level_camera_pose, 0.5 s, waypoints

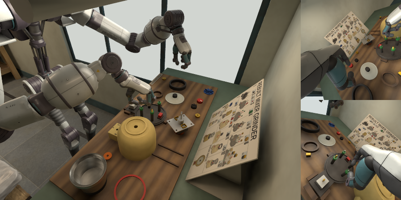R -51 520 617, -1 100 -1, 99 1 -15, 14, tips 24 34 134, 25 83 137, 9 54 94. L 159 433 845, 0 100 1, -50 -1 86, 13, tips 24 -35 133, 26 -82 136, 9 -55 92. Base. Camera 629, -1 62 78, 100 2 0
R487630404499600499599501485014t500500500i500500500m500500500 L540608461500600501450499586013t500500500i500500500m500500500 B500500500

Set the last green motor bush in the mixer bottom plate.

R487630404499600499599501485119t497453518i508545517m501575561 L540608461500600501450499586014i500499500
